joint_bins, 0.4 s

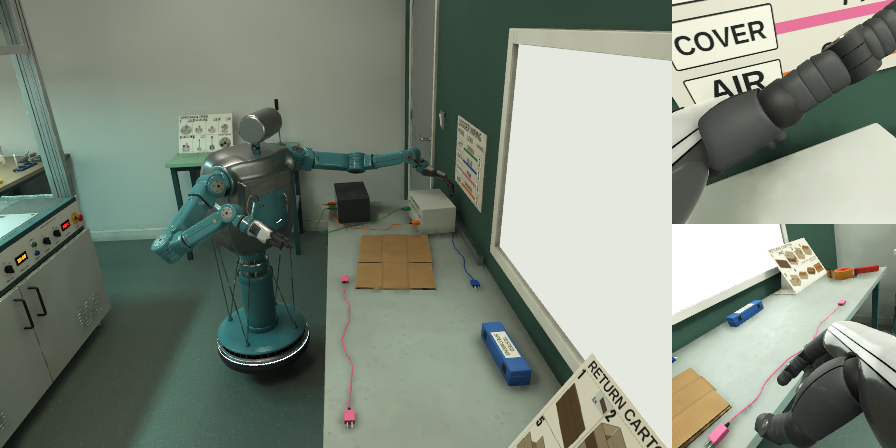R joints 25 59 0 131 48 -62 93, 545 -277 184, 45 69 -57, 84 -55 0, 22, tips 15 21 124, 15 73 126, 6 43 74. L joints 78 55 -41 55 62 -57 45, 699 541 138, 37 -38 -85, -71 -70 0, 79, tips 123 -6 35, 21 -100 125, 4 -100 125. Torso joints 203. Base. Camera 1622 -1287 867, -59 70 -39, 78 63 -5

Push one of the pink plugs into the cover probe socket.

128 128 128 128 128 128 128 58 128 128 128 128 128 128 128 128 128 105 134 130 145 126 141 141 210 128 128 128 128 128 128 128 128 128 128 128 128 128
